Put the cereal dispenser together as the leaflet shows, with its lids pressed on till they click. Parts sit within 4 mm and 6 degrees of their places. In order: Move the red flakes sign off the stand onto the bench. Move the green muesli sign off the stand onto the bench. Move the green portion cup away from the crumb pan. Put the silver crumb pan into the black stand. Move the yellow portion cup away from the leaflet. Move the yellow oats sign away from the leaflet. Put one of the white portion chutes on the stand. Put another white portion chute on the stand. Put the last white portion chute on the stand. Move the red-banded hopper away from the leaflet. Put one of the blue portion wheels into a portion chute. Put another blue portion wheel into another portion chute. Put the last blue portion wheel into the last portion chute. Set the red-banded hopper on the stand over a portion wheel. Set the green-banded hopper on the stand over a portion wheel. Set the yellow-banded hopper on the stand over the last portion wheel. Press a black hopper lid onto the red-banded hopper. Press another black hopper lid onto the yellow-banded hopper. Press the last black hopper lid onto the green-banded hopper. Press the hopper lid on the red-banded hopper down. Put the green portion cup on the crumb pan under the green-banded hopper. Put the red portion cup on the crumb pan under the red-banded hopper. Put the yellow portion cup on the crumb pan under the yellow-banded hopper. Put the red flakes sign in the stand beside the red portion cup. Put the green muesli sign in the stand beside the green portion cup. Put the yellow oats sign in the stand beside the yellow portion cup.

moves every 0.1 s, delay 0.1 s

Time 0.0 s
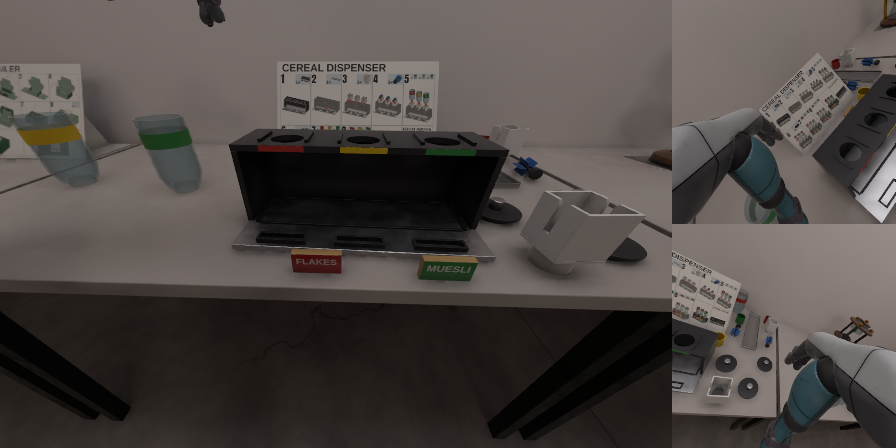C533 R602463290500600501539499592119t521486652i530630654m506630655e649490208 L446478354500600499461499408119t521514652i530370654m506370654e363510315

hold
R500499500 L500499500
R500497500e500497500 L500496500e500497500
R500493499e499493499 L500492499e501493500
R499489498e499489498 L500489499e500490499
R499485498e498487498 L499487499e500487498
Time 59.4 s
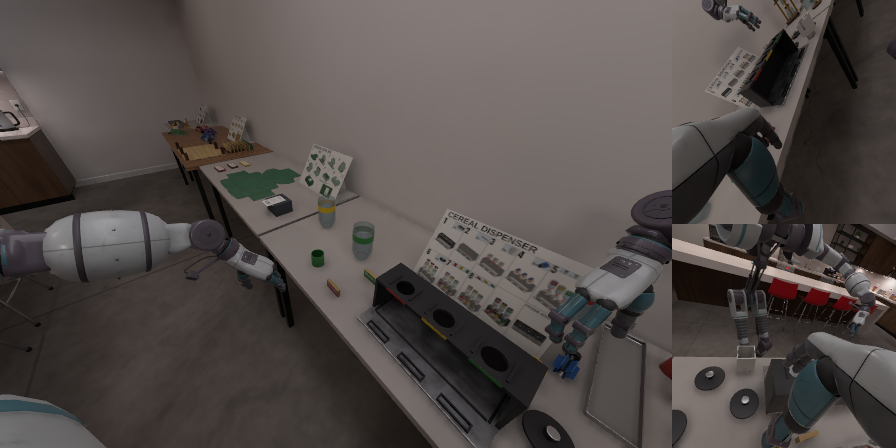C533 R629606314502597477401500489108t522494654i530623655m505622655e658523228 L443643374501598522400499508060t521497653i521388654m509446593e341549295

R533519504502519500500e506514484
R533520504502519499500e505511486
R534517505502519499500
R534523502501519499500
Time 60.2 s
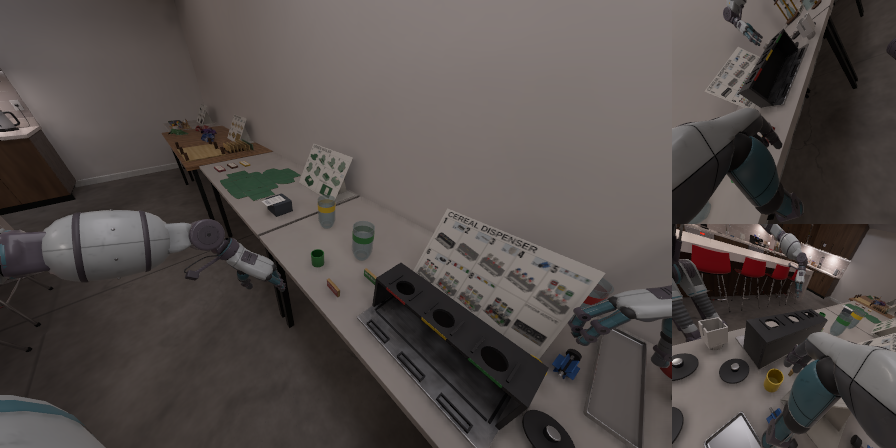C533 R657622317491598481409500541108t522494654i530623655m505622655e661533220 L443642374501598522400499508060t521497653i521388654m509446593e341549295

R542526505502519498500
R544528505502519498500e500512501
R545530505502518498500
R544531505502516498500
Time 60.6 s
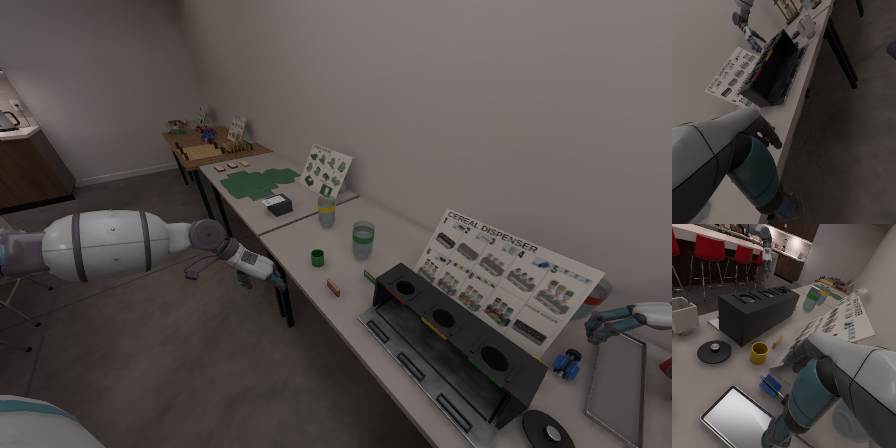C533 R675633319487598486424500565108t522494654i530623655m505622655e661539219 L443642374501598522400499508060t521497653i521388654m509446593e341549295

R536532505501513498500
R527530504501509499500
R515527502501504499500
R505522501
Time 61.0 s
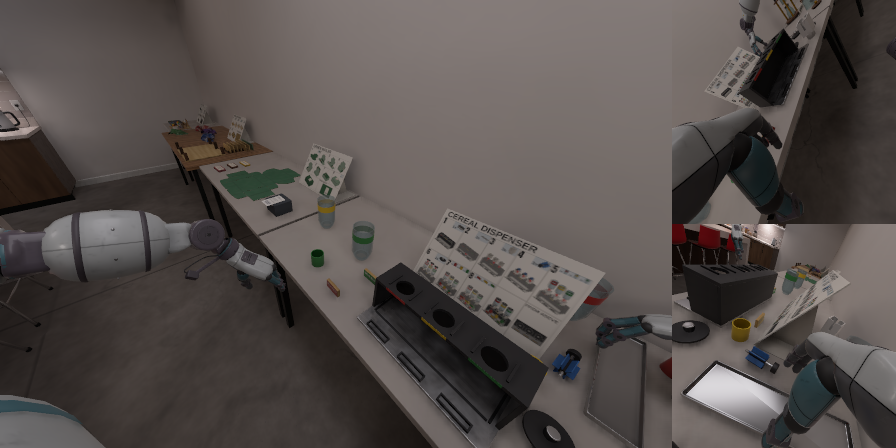C533 R689646321485598489436499577108t522494654i530623655m505622655e660548225 L443642374501598522400499508060t521497653i521388654m509446593e341549295

R500512501
R499504501500500499500
hold
hold
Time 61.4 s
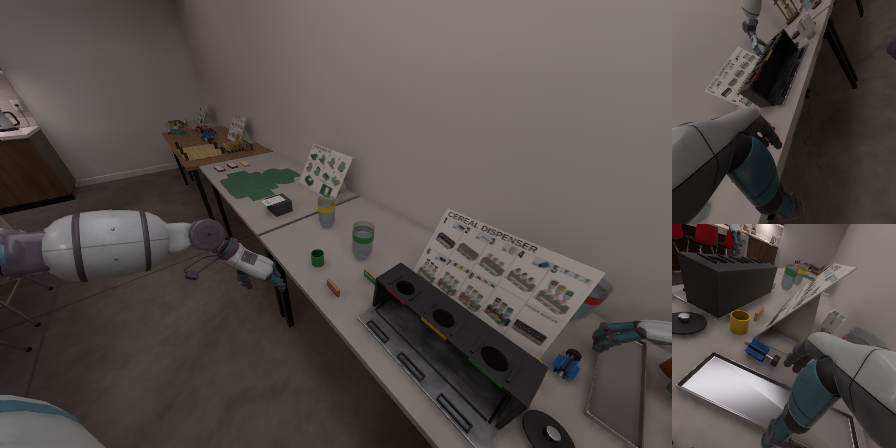C533 R690650321486598489436500577108t522494654i530623655m505622655e659552227 L443642374501598522400499508060t521497653i521388654m509446593e341549295

hold
hold
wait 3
R501508500
R501517500
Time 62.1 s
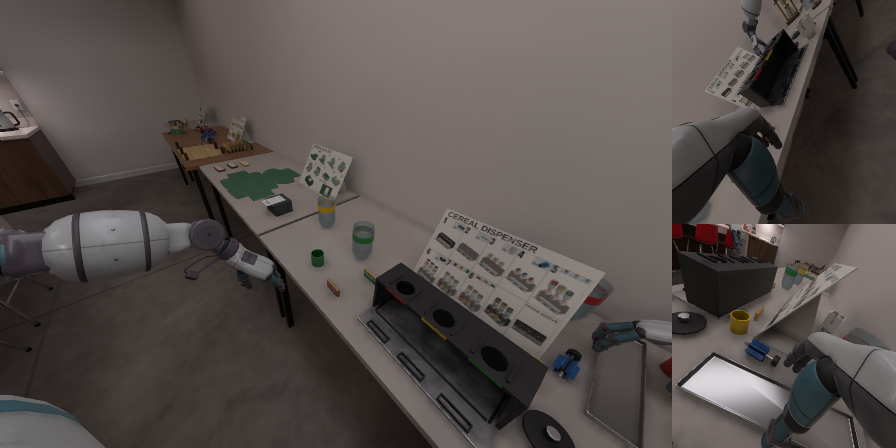C533 R690650321487599489436500577108t522494654i530623655m505622655e659551227 L443642374501598522400499508060t521497653i521388654m509446593e341549295

R501523500
R501524500
R500520499
R500515500
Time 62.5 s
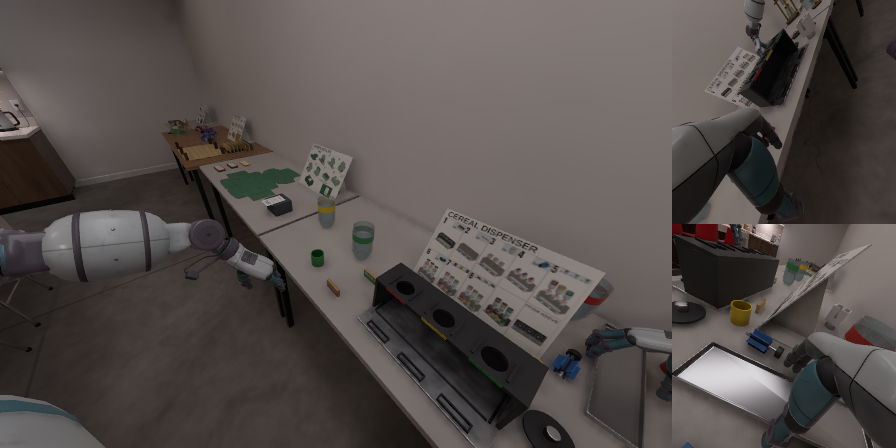C533 R690660321486598489436500577108t522494654i530623655m505622655e658557230 L443642374501598522400499508060t521497653i521388654m509446593e341549295

R500507500
R500503500
Rm500501500
hold
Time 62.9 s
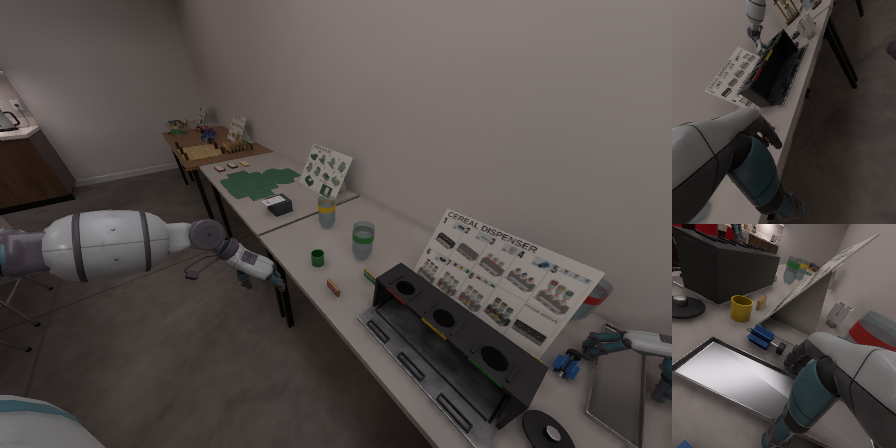C533 R690662321486599490436499577108t522494654i530623655m506622654e657560232 L443642374501598522400499508060t521497653i521388654m509446593e341549295

Ri500499500m500499500
Rt500504500i500495500m500495500
hold
Ri500496500m500495500
Rt500503500i500496500m500494501
Ri500496500
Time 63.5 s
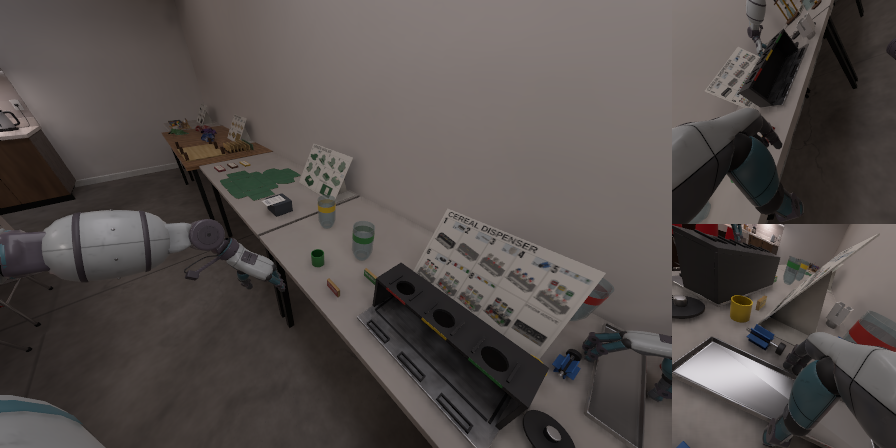C533 R690662322486599490436499577099t522498654i530616655m506619654e657560231 L443642374501598522400499508060t521497653i521388654m509446593e341549295

Rt500503500i500496500m500495501
Ri500496500m500495500
Rt499502500i500496500
Rt499502500i500496500m500495500
Rt500502499i500501500m499495500
Rt500502499i500501500
Rt500497500m500495500
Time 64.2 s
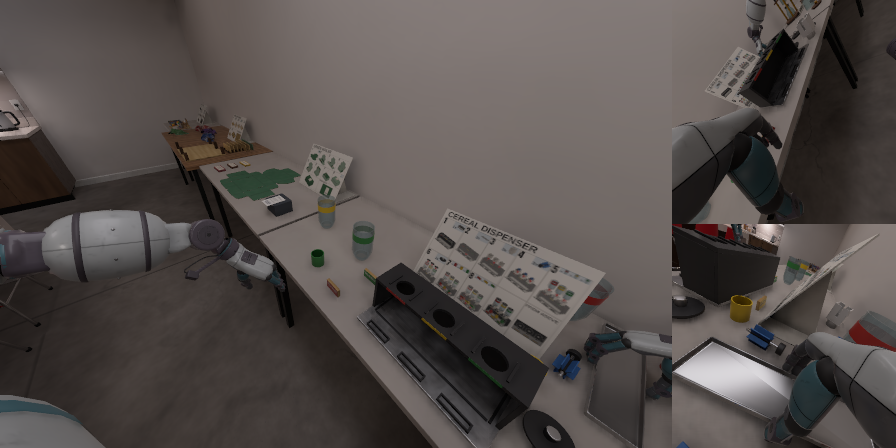C533 R690662322486599490436499577089t521503653i529612655m506613654e657560231 L443642374501598522400499508060t521497653i521388654m509446593e341549295

Rm500495500
Rt500502500m500500501
Rt501514500i500493500m500497500
Rt501525500i500487501m500494500
Rt501530498i500482500m500490499
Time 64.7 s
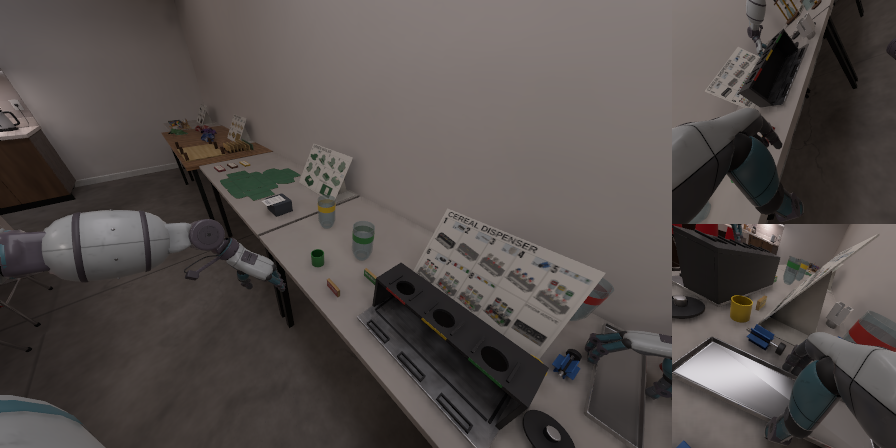C533 R690662322486599490436499577085t521506653i530611655m506612654e657560232 L443642374501598522400499508060t521497653i521388654m509446593e341549295

Rm500489499
Ri500481499m500488499
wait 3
R500488500
R500474500500499500500e504480491
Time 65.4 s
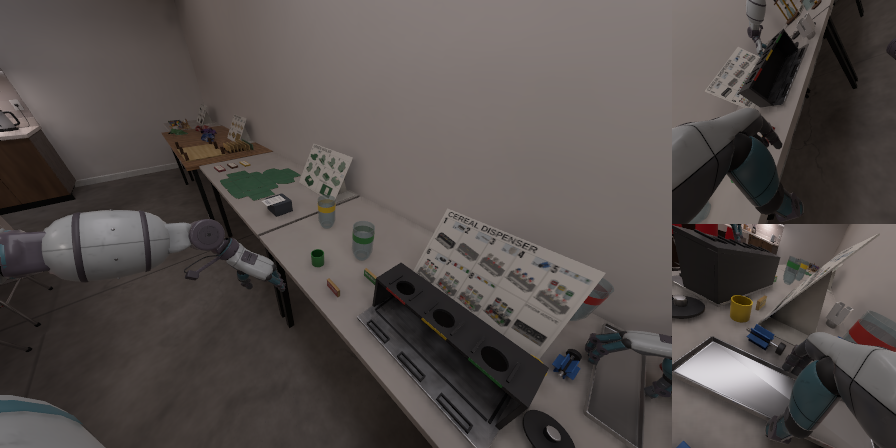C533 R690661321486598489436499577084t521506653i530610655m506611654e657559231 L442642374501598522400499508060t521497653i521388654m509446593e341549295

R500457499500496500500e505472490
R499447495500492500500e506473491
R499442493500488500500e504473492
R500442492500485501500e502474499
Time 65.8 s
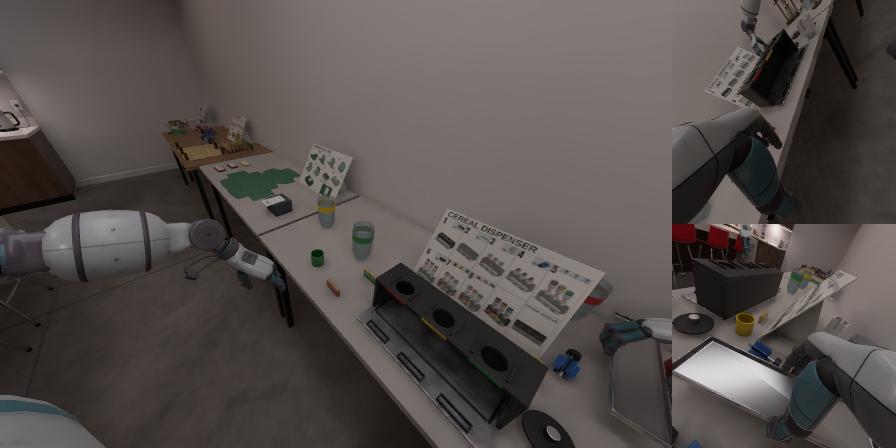C533 R690644320488599489430499572084t521506653i530610655m506611654e659550227 L443642374501598522400499508060t521497653i521388654m509446593e341549295

R500443492499482501500
R500444492499481501500
R500444493499481501500
R500448492499480500500
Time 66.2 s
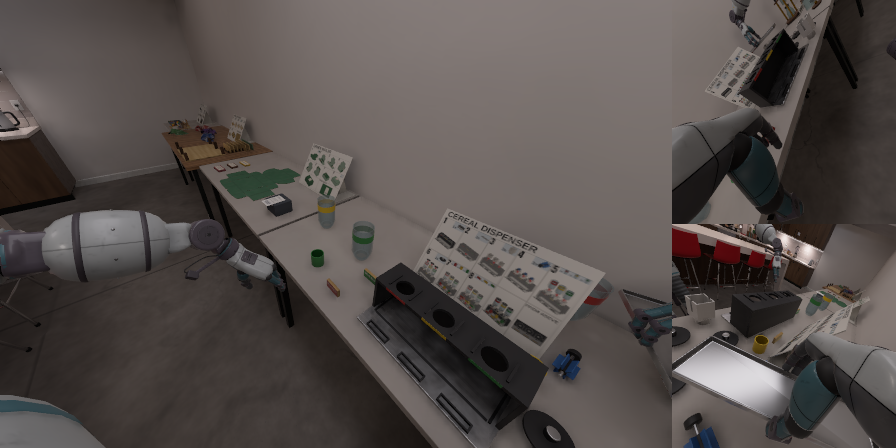C533 R690621316491599487414499551084t521506653i530610655m506611654e660540226 L443642374501598522400499508060t521497653i521388654m509446593e341549295

R499450492499480500500
R498452492498480501500
R497454493498480501500e493479514
R496456493499480500500
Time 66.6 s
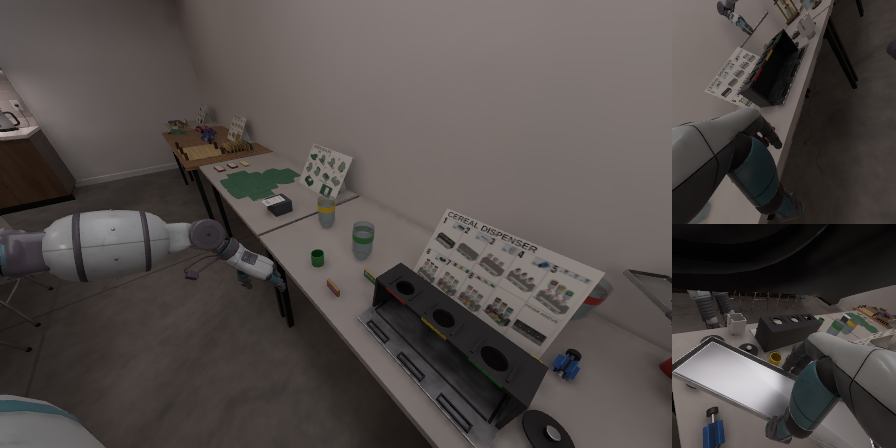C533 R690601313495599484403499525084t521506653i530610655m506611654e659532229 L443642374501598522400499508060t521497653i521388654m509446593e341549295

R492457494499480500500
R488460493499480500500
R483462493499480500500
R479465494499480500500
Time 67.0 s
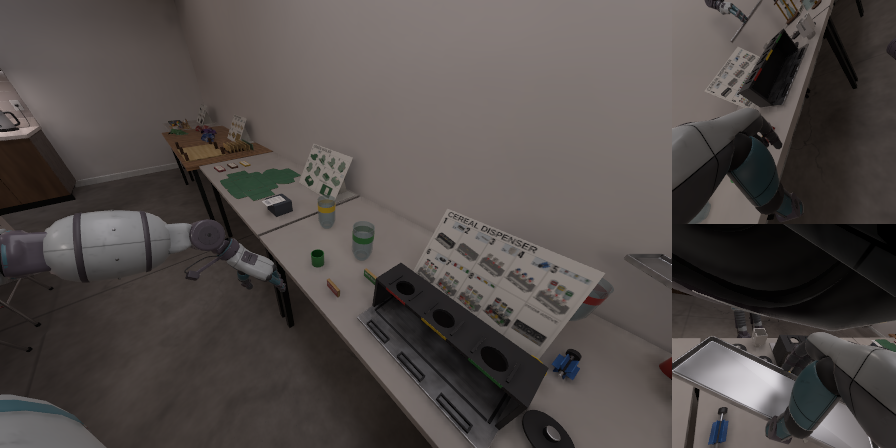C533 R686584310500599484400499496084t521506653i530610655m506611654e657524231 L443643374501598522400499508060t521497653i521388654m509446593e341549295

R475470495499480501500
R471474496499480501500e496477497 Le500501500
R468479496499481500500e495473497
R466482496499481500500e493471496
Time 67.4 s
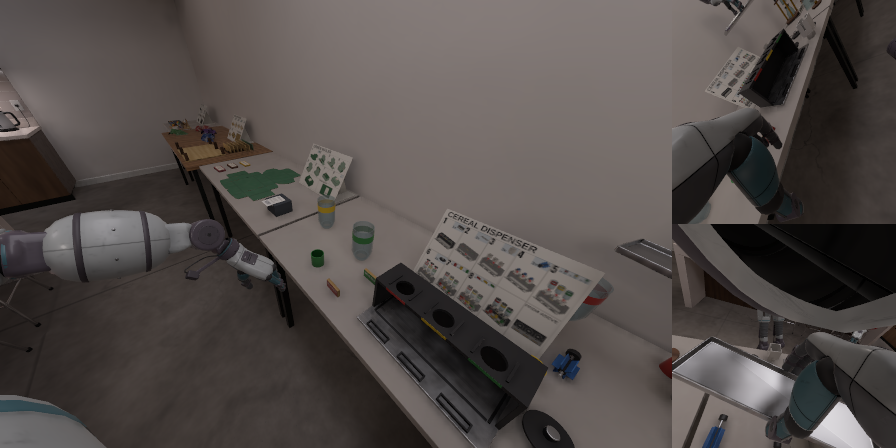C533 R676572307505599484405500467084t521506653i530610655m506611654e656516228 L443643374501598522400499508060t521497653i521388654m509446593e341549295

R464487497499480501500e494478500
R463491498499480501500e494482499
R463494499499480501500e495486500
R464496498499481501500e495487501
